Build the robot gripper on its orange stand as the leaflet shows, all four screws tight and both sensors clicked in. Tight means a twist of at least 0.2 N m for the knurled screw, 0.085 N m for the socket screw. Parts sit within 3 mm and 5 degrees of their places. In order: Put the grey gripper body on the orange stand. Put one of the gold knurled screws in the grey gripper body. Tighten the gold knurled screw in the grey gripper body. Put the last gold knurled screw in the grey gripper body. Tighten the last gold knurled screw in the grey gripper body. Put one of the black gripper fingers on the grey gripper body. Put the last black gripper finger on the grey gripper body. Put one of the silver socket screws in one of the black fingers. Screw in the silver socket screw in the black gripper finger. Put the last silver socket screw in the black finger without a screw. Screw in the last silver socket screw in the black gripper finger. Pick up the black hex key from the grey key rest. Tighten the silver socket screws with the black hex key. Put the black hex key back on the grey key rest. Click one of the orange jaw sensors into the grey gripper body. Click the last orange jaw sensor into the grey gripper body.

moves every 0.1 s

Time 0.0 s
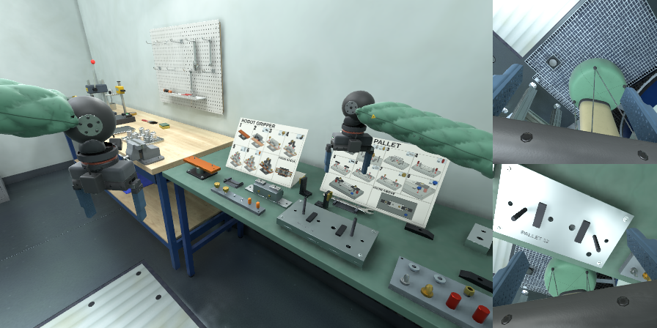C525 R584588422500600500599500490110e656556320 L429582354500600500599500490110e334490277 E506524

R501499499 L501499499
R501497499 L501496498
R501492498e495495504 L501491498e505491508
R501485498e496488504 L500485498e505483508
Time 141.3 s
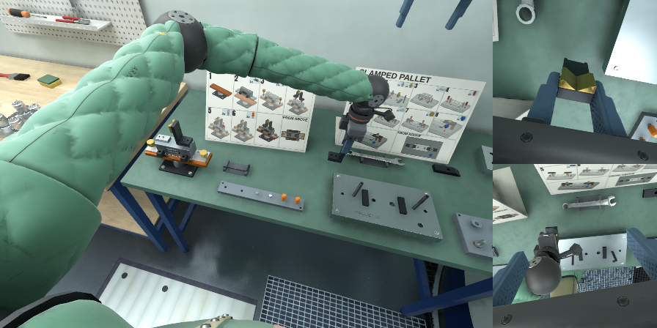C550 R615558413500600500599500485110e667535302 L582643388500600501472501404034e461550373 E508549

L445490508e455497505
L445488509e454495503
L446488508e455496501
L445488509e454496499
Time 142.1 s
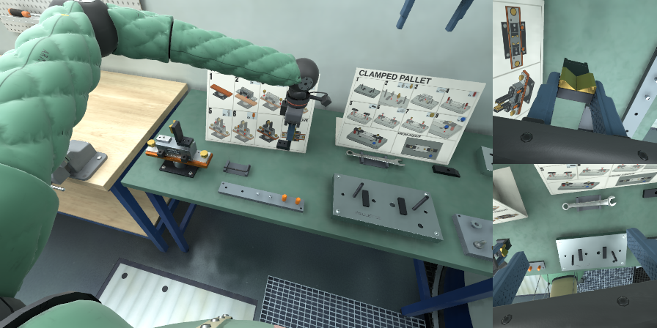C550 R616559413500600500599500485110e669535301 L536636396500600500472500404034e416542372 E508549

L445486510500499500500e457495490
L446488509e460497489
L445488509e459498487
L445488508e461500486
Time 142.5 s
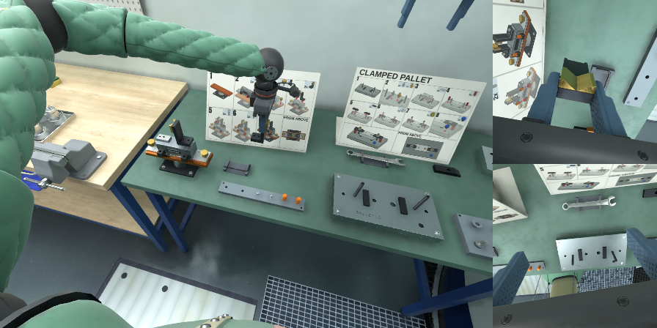C550 R616558413500600500599500485110e669535301 L512631400500600500473500404034e395538366 E508549

L444488509e460500484
L444489509e462501483
L445489509e464501482
L445488508e466500481
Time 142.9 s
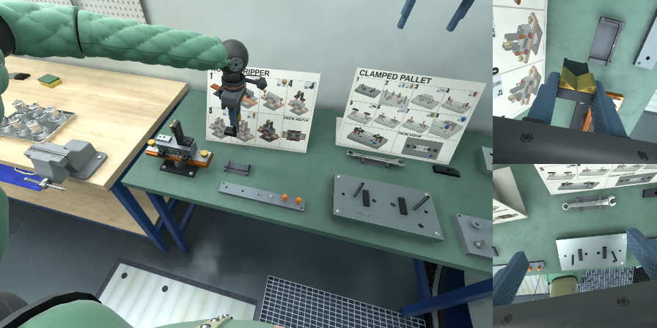C550 R617558413500600500599500485110e669535301 L489627405500600500473500404034e376537357 E508549

L446488508e467500480
L446488509e469502480
L446488509e470502479
L445488509500499500500e471502478
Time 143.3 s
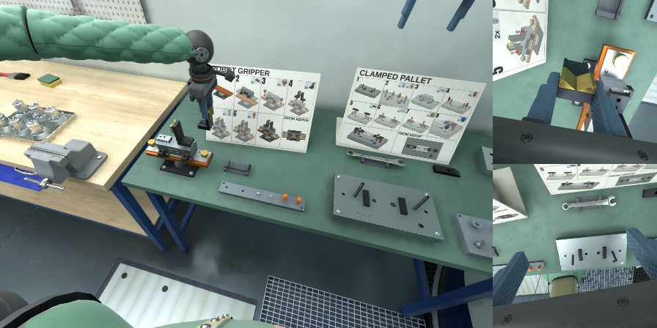C550 R617558413500600500599500485110e670535301 L465623409500600500473500404034e359536346 E508549

L447489508e474503479
L446489508e477502480
L450490502e479501480
L458492492
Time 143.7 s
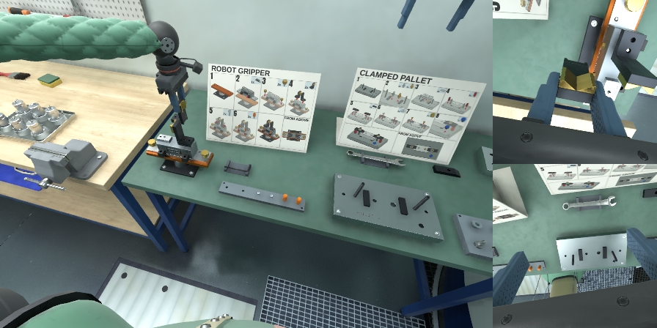C550 R617558413500600500599500485110e670535301 L443619412501600500473500404034e345536334 E508549

L471495476
L483498464
L492502465
L496503474e496502495
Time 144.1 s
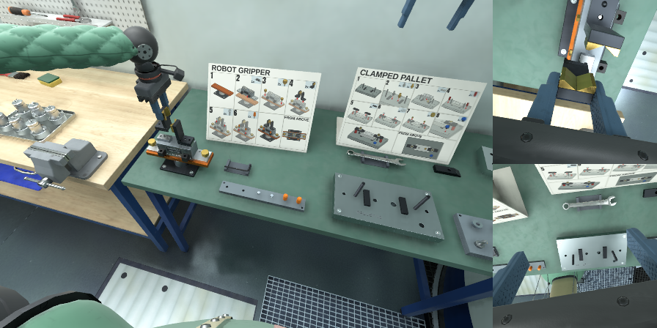C550 R617557413500600500599500485110e670535302 L433619400500600501473501404034e335538323 E508549

L499502486
hold
L501499499
L501498499
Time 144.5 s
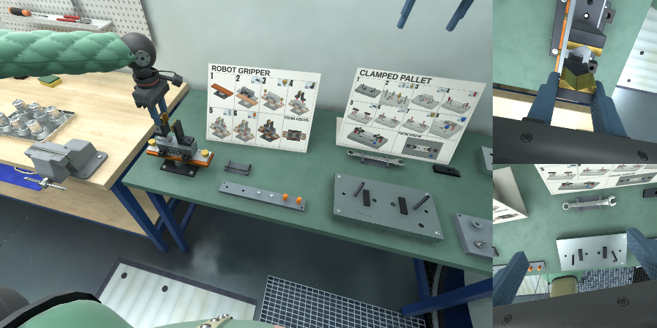C550 R617558414500600500599500485110e670535302 L433621397500600500473500404034e334538321 E508549

hold
hold
hold
hold
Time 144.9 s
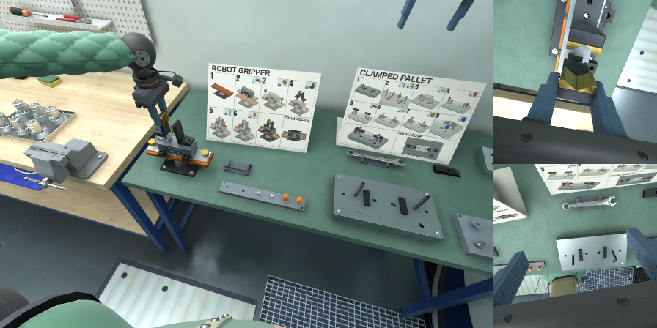C550 R617558413500600500599500485110e670535302 L433621397500600500473500404034e334538321 E508549

L502497499
hold
hold
L501497498
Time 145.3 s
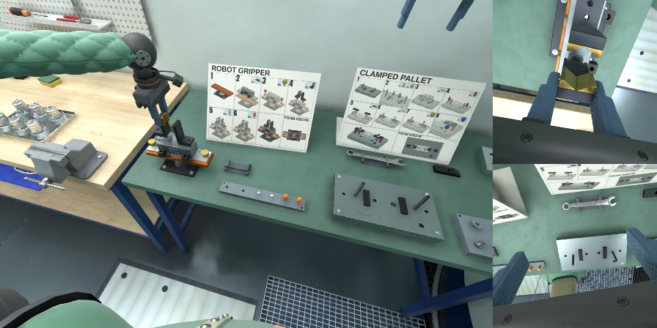C550 R617558413500600500599500485110e670535302 L433621397500600500473500404034e334538321 E508549

hold
hold
L500499499
L500501499500499501500
L501502499
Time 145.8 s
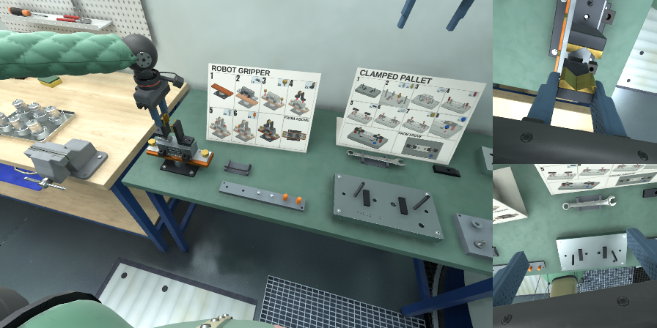C550 R617558413500600500599500485110e670535302 L433622397500600500474500403034e334538322 E508549

L501502499501500501500
L501502498
L500502498500500501500
L500502498
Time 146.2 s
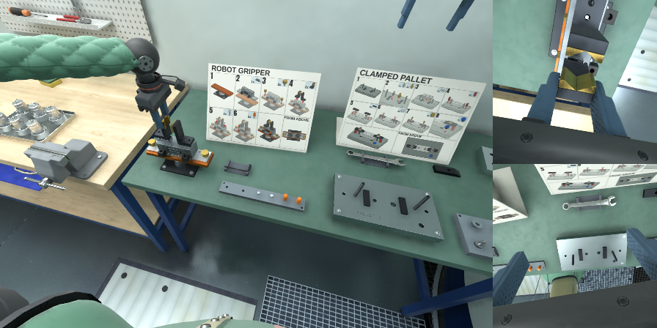C550 R617558413500600500599500485110e670535302 L433624397498600500474500403034e335539322 E508549

L500503499
L501503499
L501502499
L500502498
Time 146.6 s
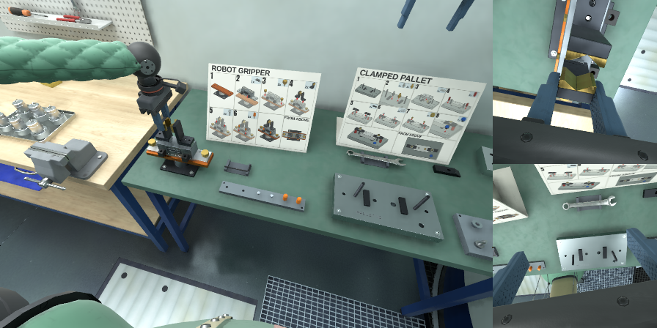C550 R617558413500600500599500485110e670535302 L433626397498600500474500403034e335540323 E508549

L500501498
L500501498
hold
hold
hold
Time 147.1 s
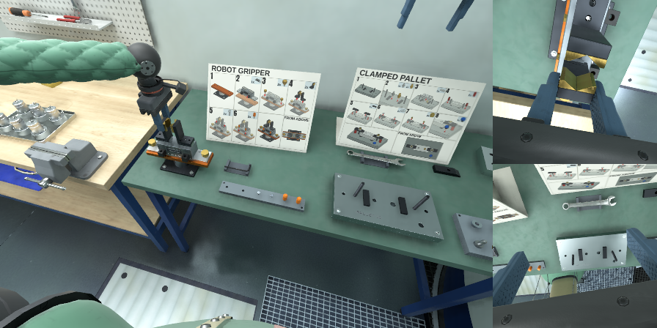C550 R617558414500600500599500485110e670535302 L433626397498600501474500403034e335540323 E508549

L500498499500500500500
hold
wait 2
L500497498
hold
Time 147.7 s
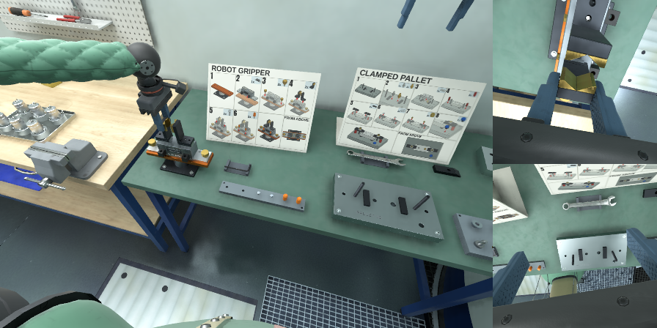C550 R617558414500600500599500485110e670535302 L433626397499600501474500403034e335540323 E508549

L501497499
hold
L501498499500500500514
hold
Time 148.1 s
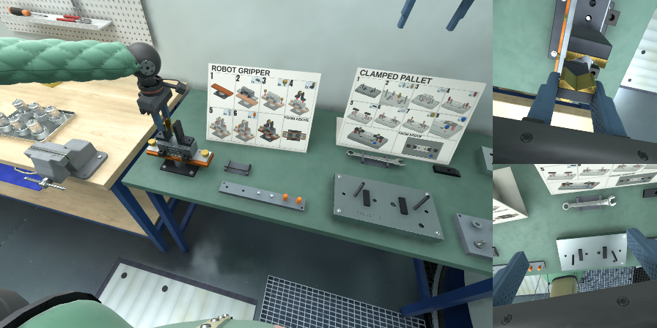C550 R617558413500600500599500485110e670535302 L433626397499600501474500403034e335540323 E508549

hold
hold
L500497498
L500491498
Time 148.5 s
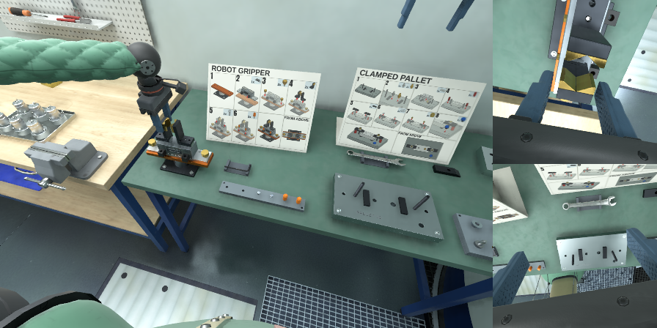C550 R617558414500600500599500485110e670535302 L433626397499600501474500403048e335540323 E508549

L503483497500499500500
L511478493500496500500
L521479488500493500500
L533486483500489500500e517492520
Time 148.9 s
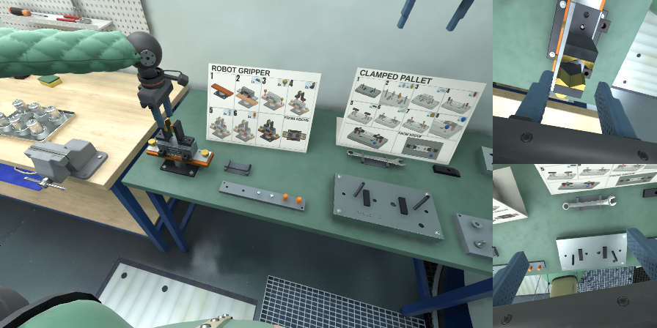C550 R617558414500600500599500485110e670535302 L438618394499600501480500402048e336538324 E508549

L540497479499486500500e524494527
L544506477499485500500e527498530
L544514477500485500476e527502530
L541521478500485500500e530506531
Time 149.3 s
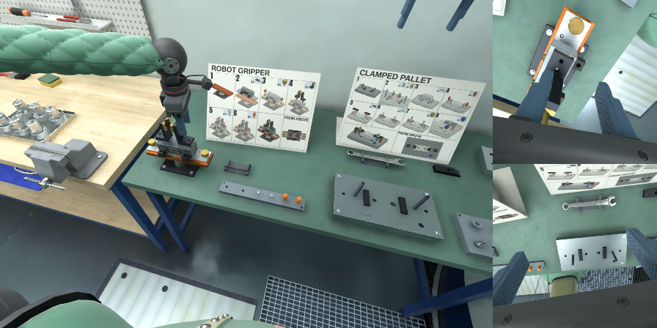C550 R617558414500600500599500485110e669535302 L456621386498600500502500400048e344536334 E508549

L539525479500486499500e530510530
L538527479500486499500e532512530
L537527479500486499500e533515529
L538528479500486500500e535515530
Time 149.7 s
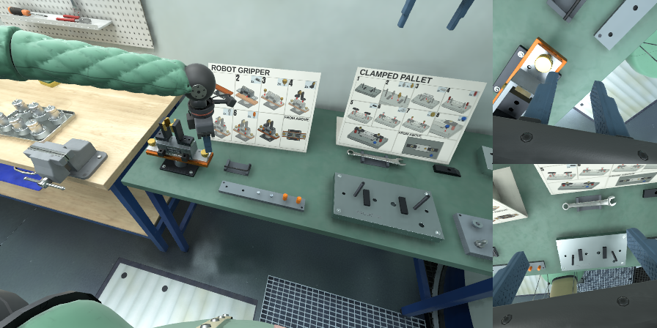C550 R617558413500600500599500485110e669535302 L473633377499600499523500403027e357540345 E508549

L538527480500486500500e537517529
L539528479500486499500e537519527
L538528479501487499500
L538528479501486499500
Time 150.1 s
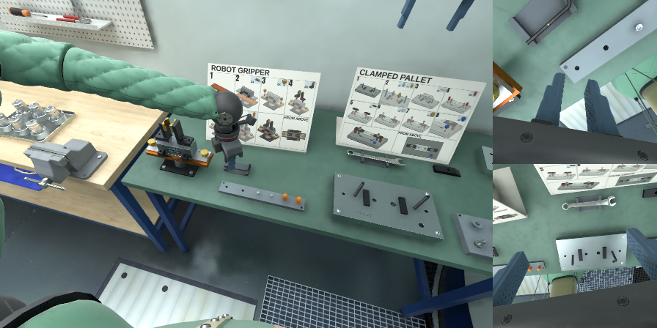C550 R617558413500600500599500485110e669535302 L489645368499600499543500410024e372547356 E508549

L537527479500486499500
L536527480500487499500e542523520
L534525481500488500500e541522518
L528521484500490500500
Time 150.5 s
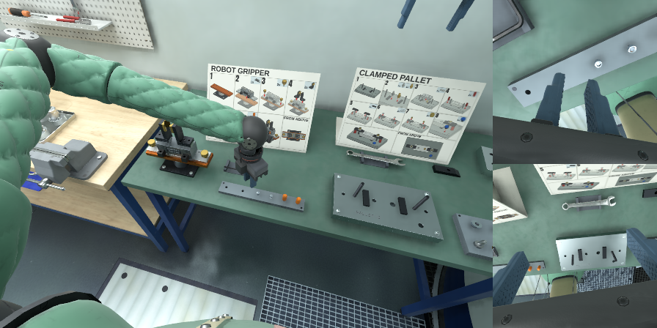C550 R617558413500600500599500485110e669535302 L506658360499600499560500420024e388557365 E508549

L519516489500492499500
L509507494
L502502497
hold
